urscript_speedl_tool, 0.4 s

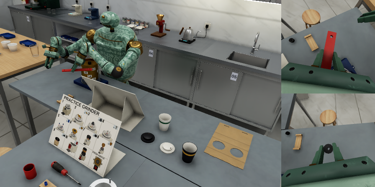R -701 754 1591, -24 80 -55, -92 -1 39, 28. L -481 736 1514, -54 83 -14, -24 0 97, 29. Base. Camera 939, 3 52 85, 100 -5 0

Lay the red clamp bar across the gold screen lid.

speedl(in_tool([0.000, 0.000, 0.000, 0.00, 0.00, 0.00]), a=5) # right
rq_move(212) # right
speedl(in_tool([-0.031, 0.128, -0.150, -0.36, 0.00, 0.57]), a=5) # left
rq_move(255) # left
set_base([0.000, 0.000, 0.000])
